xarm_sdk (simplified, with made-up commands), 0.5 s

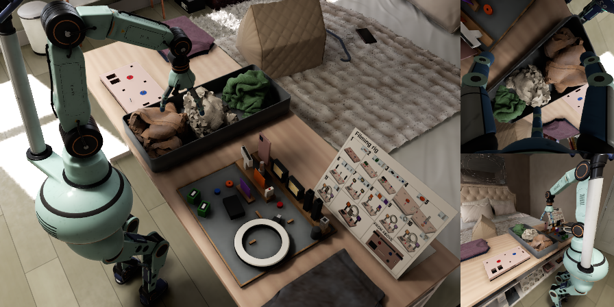R 317 -138 1084, 0 0 -100, 0 100 0, 142, tips 0 -82 147, 71 41 147, -71 41 147. Base. Camera -498 -999 2098, 53 42 -74, 62 -78 -1
arm.set_servo_cartesian([317.0, -138.2, 1084.4, 180.0, 0.0, -180.0])
arm.set_gripper_position(850)
arm.move_thumb(0.0, -81.8, 146.7)
arm.move_index(70.7, 40.7, 146.7)
arm.move_middle(-70.7, 40.7, 146.7)
base.move(0.0, 0.0, 0.0)

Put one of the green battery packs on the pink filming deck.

arm.set_servo_cartesian([299.8, -163.9, 1089.7, 180.0, 0.0, -181.4])
arm.set_gripper_position(735)
arm.move_thumb(0.0, -69.8, 146.7)
arm.move_index(59.5, 34.2, 146.5)
arm.move_middle(-59.5, 34.2, 146.5)
base.move(0.0, 0.1, 0.0)
